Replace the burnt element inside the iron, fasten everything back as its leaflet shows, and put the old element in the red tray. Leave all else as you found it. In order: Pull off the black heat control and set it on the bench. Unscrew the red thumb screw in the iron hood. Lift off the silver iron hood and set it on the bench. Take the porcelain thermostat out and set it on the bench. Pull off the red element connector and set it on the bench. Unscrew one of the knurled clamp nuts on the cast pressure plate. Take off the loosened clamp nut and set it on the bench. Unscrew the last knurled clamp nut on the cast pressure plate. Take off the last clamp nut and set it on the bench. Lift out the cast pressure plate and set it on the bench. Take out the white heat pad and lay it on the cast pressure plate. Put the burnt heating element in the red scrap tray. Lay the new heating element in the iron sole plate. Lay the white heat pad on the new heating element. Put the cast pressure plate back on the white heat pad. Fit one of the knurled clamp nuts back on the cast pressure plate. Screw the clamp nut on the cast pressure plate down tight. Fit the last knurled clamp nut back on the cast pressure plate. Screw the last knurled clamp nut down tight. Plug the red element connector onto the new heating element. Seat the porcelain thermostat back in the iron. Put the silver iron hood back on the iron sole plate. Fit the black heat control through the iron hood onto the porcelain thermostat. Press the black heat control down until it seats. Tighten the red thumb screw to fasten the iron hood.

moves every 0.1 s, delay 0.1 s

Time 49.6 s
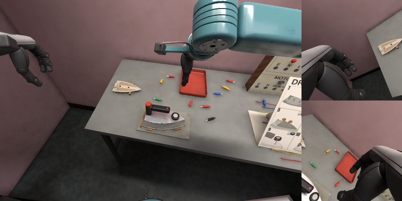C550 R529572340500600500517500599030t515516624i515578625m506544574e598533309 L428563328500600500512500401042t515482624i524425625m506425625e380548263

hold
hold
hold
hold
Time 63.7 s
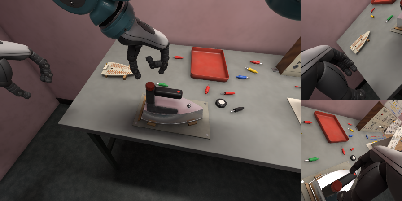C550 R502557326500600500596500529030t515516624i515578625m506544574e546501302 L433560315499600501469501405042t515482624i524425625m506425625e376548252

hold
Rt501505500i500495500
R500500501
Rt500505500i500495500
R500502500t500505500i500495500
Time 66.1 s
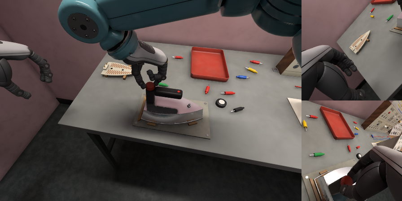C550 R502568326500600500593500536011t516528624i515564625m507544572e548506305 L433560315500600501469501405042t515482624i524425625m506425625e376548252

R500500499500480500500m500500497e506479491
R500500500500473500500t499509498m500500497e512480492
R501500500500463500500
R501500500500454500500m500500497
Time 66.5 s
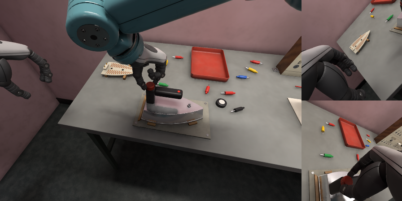C550 R502568326500600500572500570011t516529624i515564625m507544568e553498302 L433559315500600501469501405042t515482624i524425625m506425625e376548252

R501500500500449500500t499510497i501490497m500500497
R500500500500448500500t500513496i502488496m500500497
R501501500500447500500t500515496i502486496m500500497
R501500500499447500500t500517495i502485495m500501498
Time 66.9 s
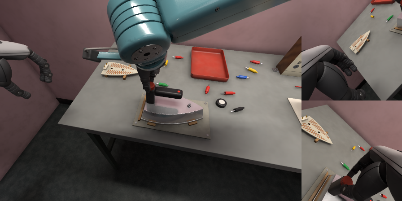C550 R502568326500600500504500600010t516529624i516564625m507544565e572499303 L433559315500600501469501405042t515482624i524425625m506425625e376548252

R501500500499448500500t500518494i503482494m500501498e551518498
R501501501500449500500t500520494i503480493
R501500501500451501500e539519495
R501500501499453501500
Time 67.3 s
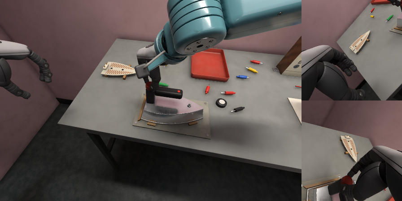C550 R502567325501600500435500576010t516530624i515564625m507545563e590507302 L433559314500600501469501405042t515482624i524425625m506425625e376548252

R501501501499455501500
R501501502500456501500
R501500502500455500500e503538510
R501501502499453500500
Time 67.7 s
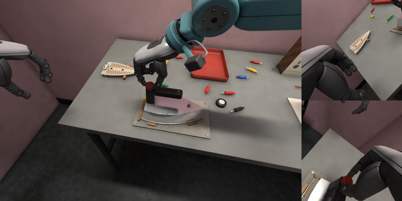C550 R502567326501600501402500521010t516530624i515564625m507545563e595518304 L433559315500600501469501405042t515482624i524425625m506425625e376548252

R501501502499451500500
R500501502499449500500
R500501501499448500500
R500501501499447500500
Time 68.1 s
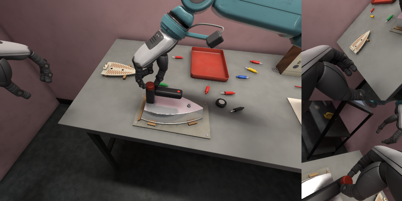C550 R502568326500600501413500450010t517530624i515564625m507545563e584529310 L433560315499600501469501405042t515482624i524425625m506425625e376548252

R500501501499447500500t499519494e449504511
R500501501499447499500
R499501501500448499500e445495503
R499501500500448499500e449485497
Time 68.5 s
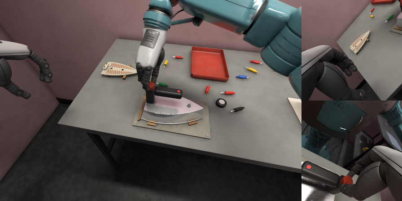C550 R502567326499600500472500404010t516530624i515564625m507545563e563530313 L433559314499600501469501405042t515482624i524425625m506425625e376548252

R499501500500454499500e457481494
R499500500500472499500
Rt498519494
hold
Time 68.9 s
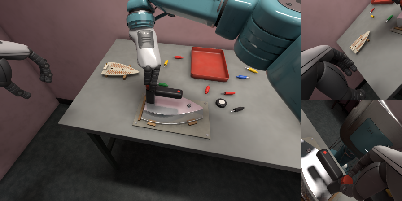C550 R502567326499600500516500401010t516530624i515564625m507545563e552525311 L433559315499600501469500405042t515482624i524425625m506425625e376548252

hold
R499501500t499517494i504481493
Rt499508498i501491498
R499499500499503500500t500499500i499500500
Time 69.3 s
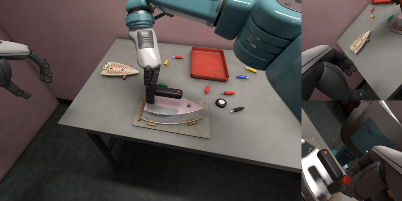C550 R502567326500600501516501401010t515530624i516564625m507545563e552525311 L433559315499600501469501405042t515482624i524425625m506425625e376548252

R499497500499508500500i499501500
R499497500500526500500t500499500i500502500e522498502
R500498500500545500500t500498500i500501500
R501499500500555500500t500496500i500504500e555498500
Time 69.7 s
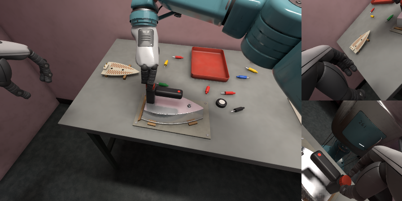C550 R502567326500600501490501401013t516528624i515567626m507545563e556525311 L433559315500600501469501405042t515482624i524425625m506425625e376548252

R501500500499557500500
R500500500499557501500m500500501e556492491
R501500500500557501500i500500499m500499505
R501499500500557501500m500498507
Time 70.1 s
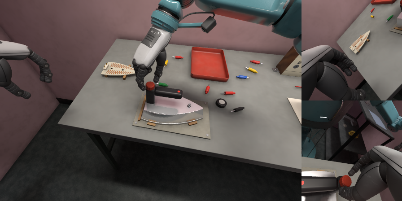C550 R502567326501600501415502448018t516524624i515570625m507544564e583521309 L433559315500600501469501405042t515482624i524425625m506425625e376548252

R500499500499556501500i500499500m500498508e537474480
R500499499499551502500i500500501m499500506e521461479 Le500499500
R500499499500545501500m500500502
R500500500500542501500m500500502e496452479
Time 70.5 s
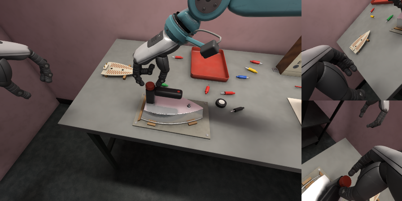C550 R502567326501600500402501520017t516524624i515570626m506543572e593507301 L433560315500600501469501405042t515482624i524425625m506425625e376548252

R500500500500540501500m500500502
R500499499500538501500e481463484
R500500499500540500500e483483495
R500500501500545500500m500501501e480497505
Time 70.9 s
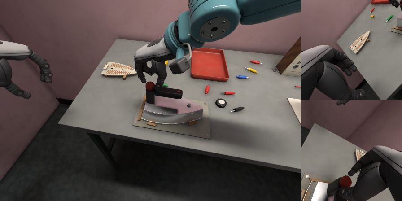C550 R502567325501600500428501570017t516524624i515570626m506543574e587492295 L433559315499600501469501405042t515482624i524425625m506425625e376548252

R499499501500550500500
R499499501500554500500
R499500500501556500500
R500500500501557500500e448498504
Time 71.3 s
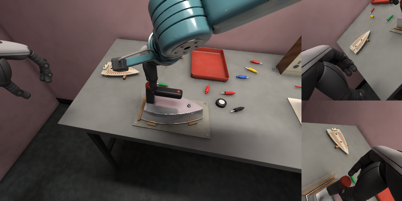C550 R502567326500600500496500600018t516524624i515570626m506543574e571489296 L433559315499600501469501405042t515482624i524425625m506425625e376548252

R500500500500557500500
R500500499499557500500
R499501499499557500500
R499501499500557500500e466529513
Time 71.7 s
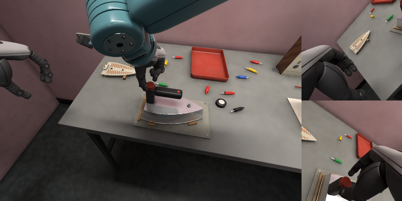C550 R502567326499600500571501570018t516524624i515570626m506543574e551492297 L433560315499600501469500405042t515482624i524425625m506425625e376548252

R499501499500551499500e479539519
R500501499499531499500
hold
R500500499500502500500
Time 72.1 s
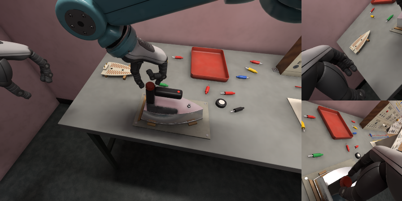C550 R502567326500600500596500529018t516524624i515570626m506543574e545502302 L433560315499600501469501405042t515482624i524425625m506425625e376548252

hold
Rt499501500i500497500
R500501500t499505500i500493500e502505503
R500503500e503509505
